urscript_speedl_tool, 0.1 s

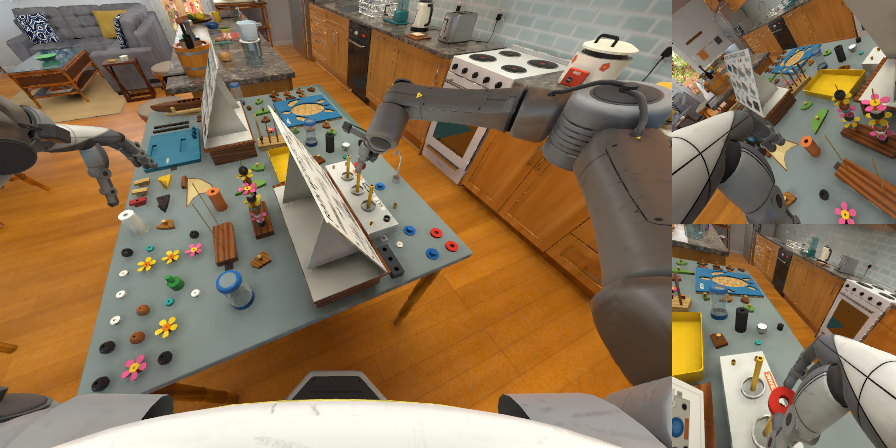R 78 441 615, -29 95 10, 34 0 94, 19, tips 16 25 122, 17 74 123, 7 47 73, -11 44 65. L -436 312 381, 0 100 0, 0 0 -100, 104, tips 9 10 133, 25 -112 135, 7 -113 135, -11 -113 131. Base. Head 0 50. Camera 594, 0 77 64, 100 0 0

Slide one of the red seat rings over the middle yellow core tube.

speedl(in_tool([0.003, 0.002, 0.032, 0.00, 0.00, 0.00]), a=5) # right
rq_move(245) # right
set_thumb([0.000, 0.000, 0.000]) # right
set_index([0.000, 0.000, 0.000]) # right
set_middle([0.000, 0.000, 0.000]) # right
set_ring([0.000, 0.000, 0.000]) # right
speedl(in_tool([0.000, 0.000, 0.000, 0.00, 0.00, 0.00]), a=5) # left
rq_move(0) # left
set_thumb([0.000, 0.000, 0.000]) # left
set_index([0.000, 0.000, 0.000]) # left
set_middle([0.000, 0.000, 0.000]) # left
set_ring([0.000, 0.000, 0.000]) # left
set_base([0.000, 0.000, 0.00])
set_head([0.00, 0.00])
